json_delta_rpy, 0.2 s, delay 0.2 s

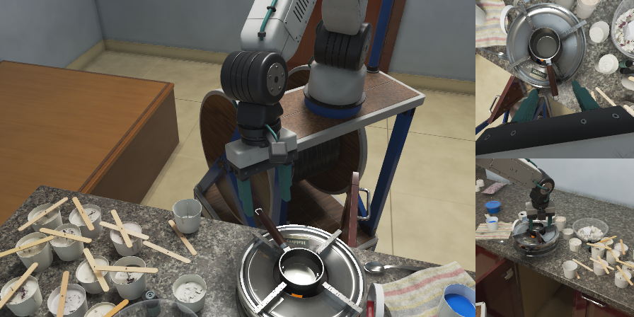R 590 -508 160, 24 0 -97, -2 -100 -1, 66. Camera 1007 -814 666, -67 40 -62, 50 86 0

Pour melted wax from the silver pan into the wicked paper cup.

{"arm": {"position": {"x": 9.9, "y": 2.6, "z": -21.4}, "rotation": {"roll": 0.0, "pitch": 0.0, "yaw": -0.5}, "grip": 0.28}}
